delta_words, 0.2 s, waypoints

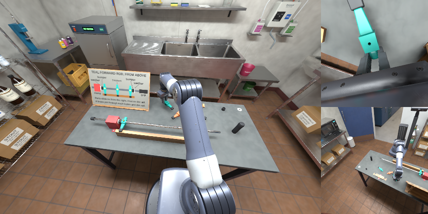R 34 623 622, 1 100 0, -79 1 -61, 18. Base. Head 8 48. Camera 1525, 0 74 67, 100 0 0

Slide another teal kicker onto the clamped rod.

R right 43 up 12 near 29 tipnear 1 cw 5 close 16 B500500500
